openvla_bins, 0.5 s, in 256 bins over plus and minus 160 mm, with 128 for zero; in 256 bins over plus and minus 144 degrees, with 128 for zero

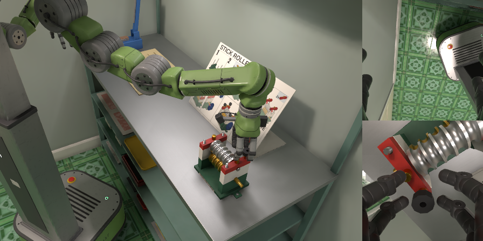R 184 92 917, -2 77 64, 4 -64 77, 37, tips 18 -26 146, 18 27 146, -18 26 147, -18 -26 146. L -595 -401 1495, -2 77 63, 63 50 -60, 126, tips 18 74 147, 18 -74 147, -18 -74 147, -18 74 147. Base. Camera 809, 2 -77 -63

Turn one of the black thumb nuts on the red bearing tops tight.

137 136 118 129 84 92 75 128 128 128 128 128 128 128 128 128 128 128 128 128 128 128 128 128 128 255 128 128 128 128 128 128 128 128 128 128 128 128 128 128 128
